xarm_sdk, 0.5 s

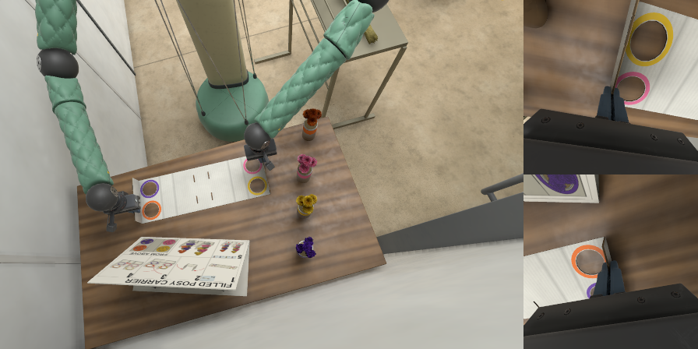R 918 -291 44, 0 0 -100, 12 -99 0, 2. L 765 211 44, 0 0 -100, 12 -99 -1, 2. Base. Camera 1168 248 1059, -32 -4 -95, 9 99 -7
right.set_servo_cartesian([918.0, -291.2, 44.2, -180.0, -0.1, 7.2])
right.set_gripper_position(18)
left.set_servo_cartesian([765.2, 211.0, 43.6, -179.7, 0.2, 7.0])
left.set_gripper_position(18)
base.move(0.0, 0.0, 0.0)

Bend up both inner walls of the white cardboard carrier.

right.set_servo_cartesian([917.8, -284.7, 43.6, -186.6, 0.0, 7.3])
right.set_gripper_position(3)
left.set_servo_cartesian([765.7, 206.8, 41.9, -173.3, 0.3, 7.1])
left.set_gripper_position(2)
base.move(-0.1, -0.1, 0.0)
